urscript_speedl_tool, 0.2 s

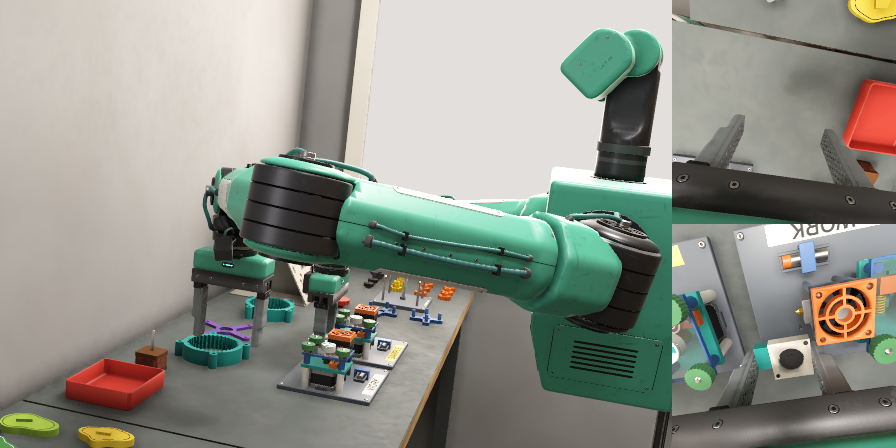R 24 436 1462, 0 100 1, -25 1 -97, 53. L -122 364 1191, -1 100 0, -97 0 26, 80. Base. Camera 493, 2 15 99, 99 -10 0

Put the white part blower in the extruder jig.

speedl(in_tool([0.000, 0.003, 0.062, 0.01, 0.01, -0.02]), a=5) # right
rq_move(144) # right
speedl(in_tool([0.000, 0.000, 0.000, 0.00, 0.00, 0.00]), a=5) # left
rq_move(69) # left
set_base([0.000, 0.000, 0.00])
